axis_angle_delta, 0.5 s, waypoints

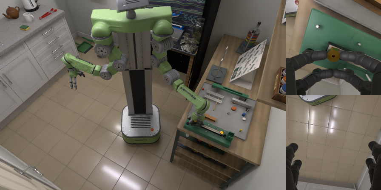R 22 -514 143, 0 0 -100, 95 -31 0, 126, tips 18 -74 147, 18 74 147, -18 74 147, -18 -74 147. L 436 439 72, 0 0 -100, 16 99 0, 19, tips 19 17 130, 18 -17 130, -18 -6 131, -18 7 131. Base. Camera 1136 77 1341, -62 -2 -79, 2 100 -4

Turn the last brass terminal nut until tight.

right position: 0.0 0.0 0.0; rotation: 0.62 -0.50 0.60 0.2; ring: 0.0 0.0 0.0
left position: 0.0 -0.1 0.0; gripper: 0.0; thumb: 0.0 -2.9 -2.3; index: 0.0 3.8 -3.6; middle: 0.0 3.6 -4.1; ring: 0.0 -3.6 -4.0
base: 0.0 0.0 0.0
